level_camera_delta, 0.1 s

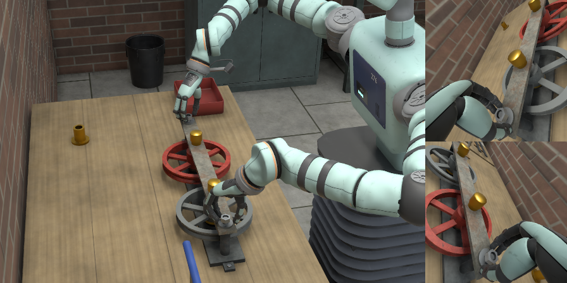R -60 855 1488, 1 100 1, -65 2 -76, 27, tips 13 20 104, 18 59 105, 4 59 105. L 33 855 1052, 1 100 -1, 93 -1 -38, 27, tips 13 -19 105, 18 -59 105, 4 -59 105. Base. Camera 970, 0 53 85, 100 0 0

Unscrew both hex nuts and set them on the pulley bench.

R499499499499552500499t500500500i501500500m500500500 L498500500501551500501t500500500i500500500m500500500 B500500500
